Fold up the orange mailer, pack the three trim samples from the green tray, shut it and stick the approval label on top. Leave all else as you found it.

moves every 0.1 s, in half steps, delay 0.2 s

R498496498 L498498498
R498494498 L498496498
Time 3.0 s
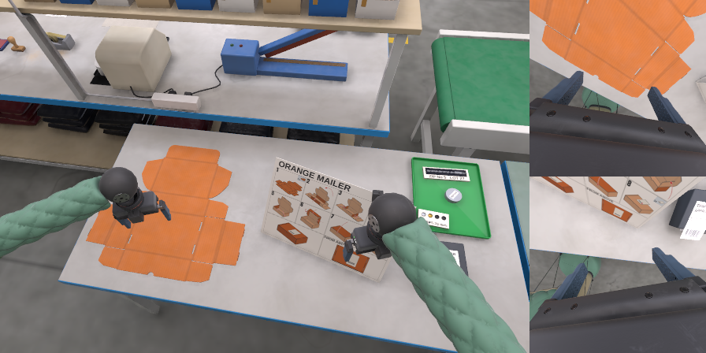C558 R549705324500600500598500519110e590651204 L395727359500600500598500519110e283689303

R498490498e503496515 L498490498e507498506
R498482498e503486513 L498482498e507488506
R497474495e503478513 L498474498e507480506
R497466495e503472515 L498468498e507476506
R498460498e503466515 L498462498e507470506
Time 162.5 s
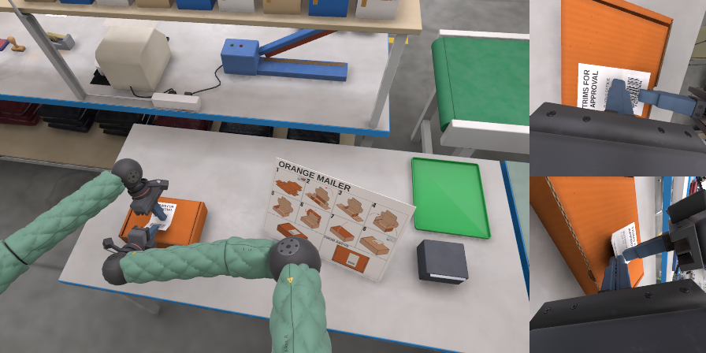C558 R390754367514558580510419557000e502684310 L394756377526593473476479405000e309687289

R498490489 L507504530
L503504515
hold
hold
hold
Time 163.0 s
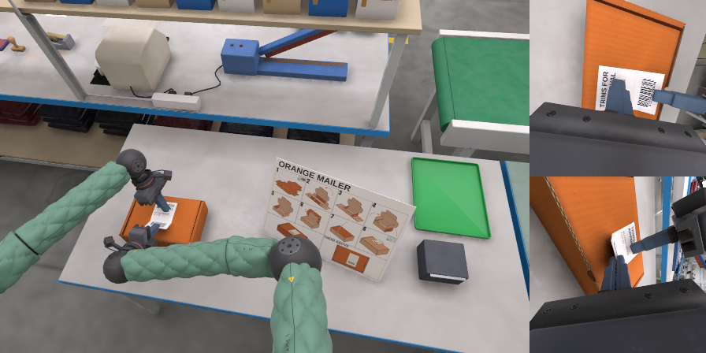C558 R391754368514558580510419558000e503683310 L396756384526593473476479405000e314686292

R497494487498500502520
hold
hold
hold
R503496495
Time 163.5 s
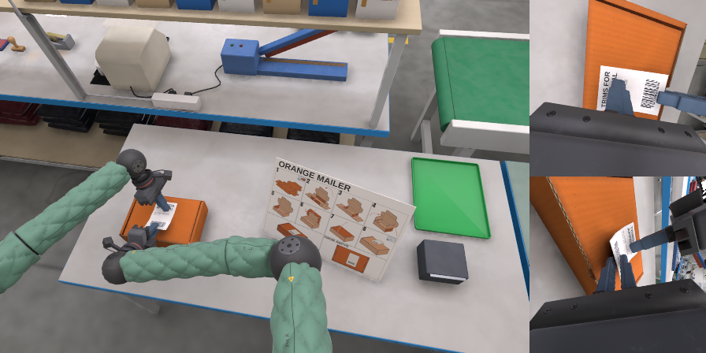C558 R390753366514558580510419558020e502683310 L396756384526593473476480405000e314687292

R501496488
R497494477
R495492466
R495482468500500500495e491498502
R499464479
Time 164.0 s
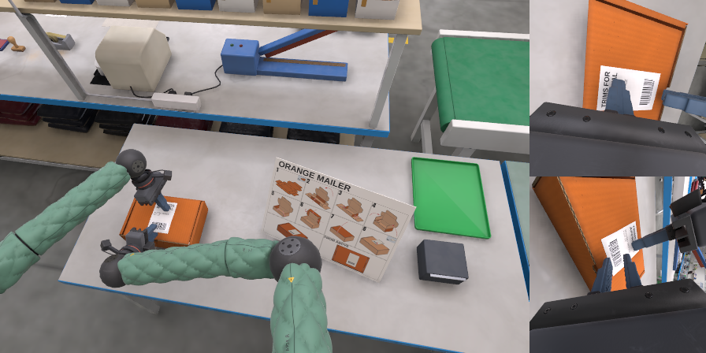C558 R390753363514559580510419558020e503684310 L396756384526593474476480405000e314687292

R505460507500500500480
R510476545
R515504569e495494503
R518534582e488504499
R514544565
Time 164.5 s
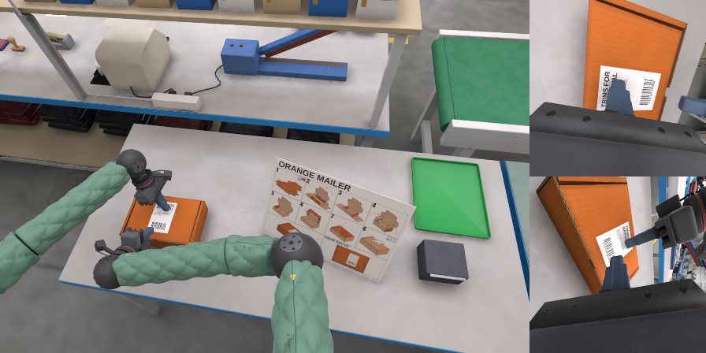C558 R390746364514559579510419558000e504681311 L396756384526593474476480405000e314687292

R508540528
R501526496
R499510477
R496502464
R494502454
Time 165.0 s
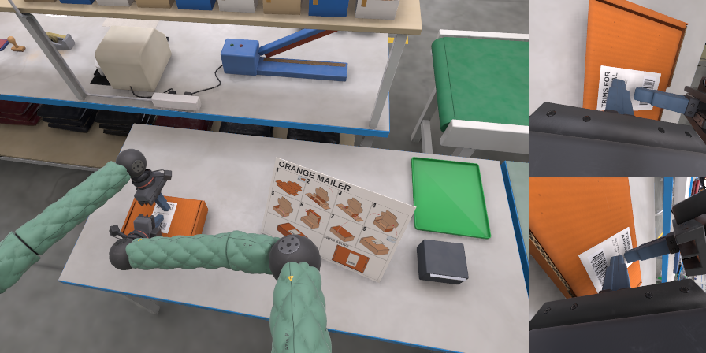C558 R392756377514559580510419558000e502683310 L396756384526593474476480405000e313687292

R493502451e489512495
R491502449e489510495
R493502459
hold
hold
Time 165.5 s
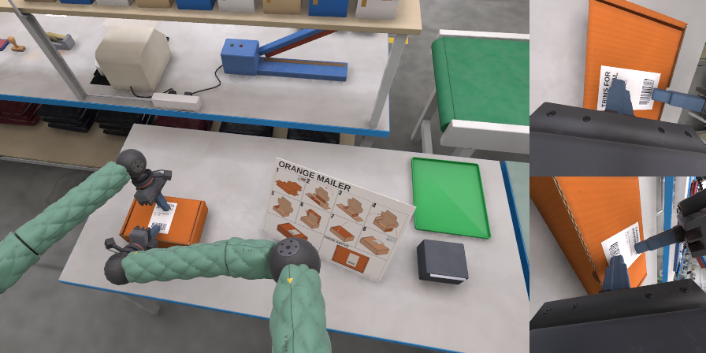C558 R390756366514558580510419557000e502685310 L396756384526593474476480405000e313687292

hold
R503476495 L500478498
R508454492500500500513 L494456499500500500513e502482511
R530440484 L470442495
R553442473500500500526e552474506 L442440493502500500524
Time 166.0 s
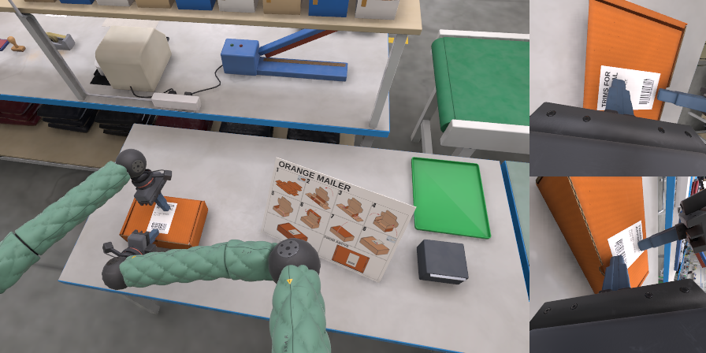C558 R390755364514559580510419558000e502685309 L396755384526593474476480405000e313686292

R567446468e565474503 L424446491
R572452465500500500515e568478499 L420452492500500500515
R574456466e568478497 L419456494
R577456466500502500514e571478494 L415454497498500500514
R576458464e570482489 L417454493
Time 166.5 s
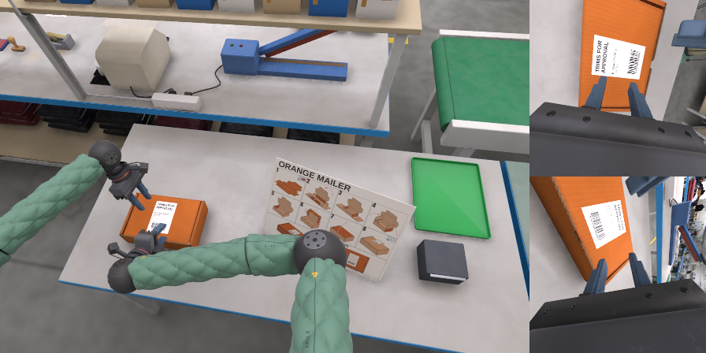C558 R403741357514559580510419558042e518677311 L380741383526593475476481405043e301679288

R574456464500500500515e571480487 L417454493500500502515
R576454464e571476486 L415454493
R574456464500500500509e570478483 L422454492500500500508
R562464469e559480485 L434460493
R550472477e540482489 L448470494
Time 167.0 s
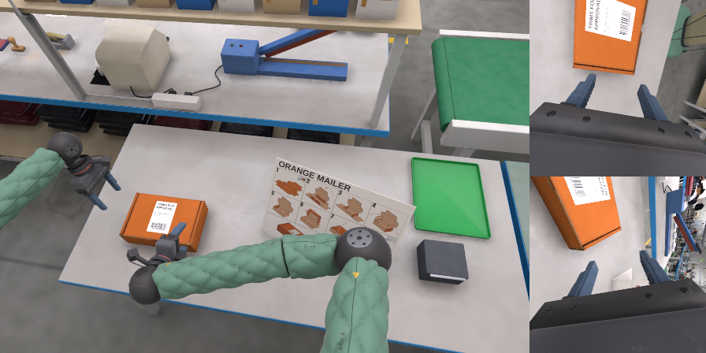C558 R424729348514559580510419558071e540670308 L356730382526593474476480405072e288671280

R527484488e520492494 L474484498
L490494498
L500498498
hold
hold
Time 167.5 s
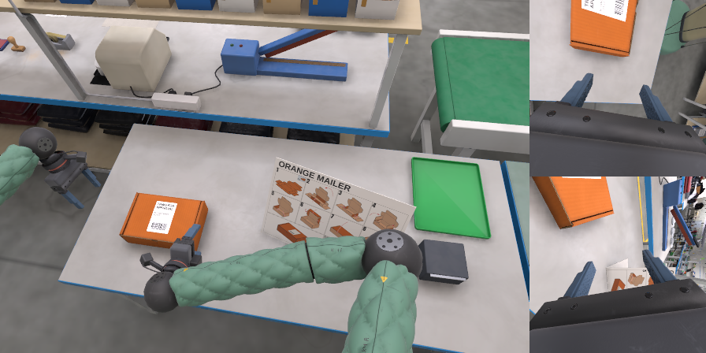C558 R434724343513559580510419558080e550666306 L345724381526593474476480405080e283668276

R503496497
R503496497 L505494495
R503496497
hold
hold
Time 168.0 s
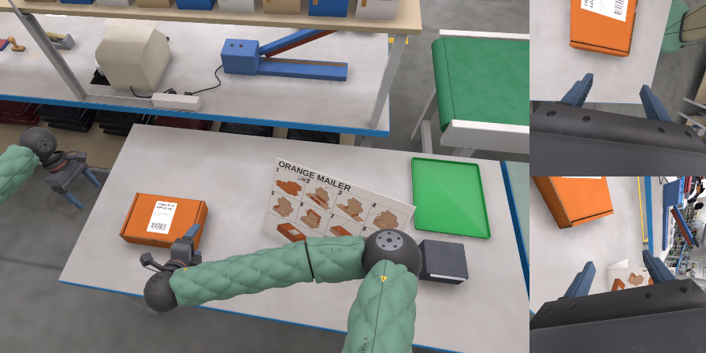C558 R434724343514559580510419558080e550666306 L345723381526593474476480405080e283668276

hold
hold
hold
hold
hold
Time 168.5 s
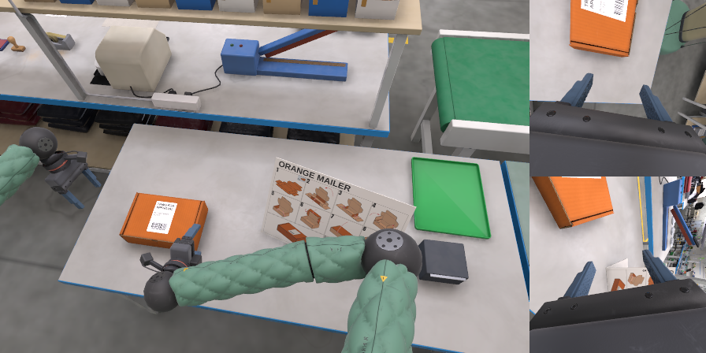C558 R434724343514559580510419558080e550666306 L345723381526593474476480405080e283668276

hold
hold
hold
hold
hold
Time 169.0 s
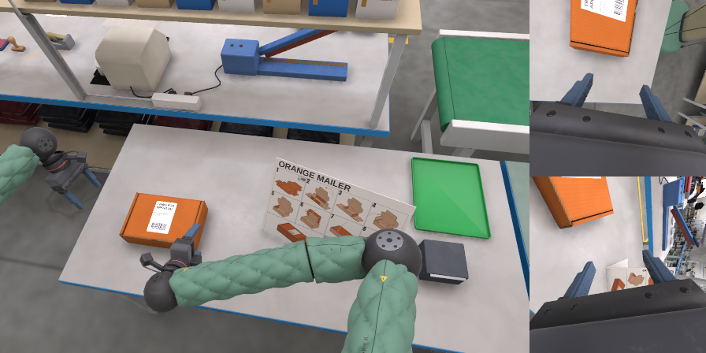C558 R435724343514559580510419558080e550666306 L345723381526593474476480405080e283668276

done
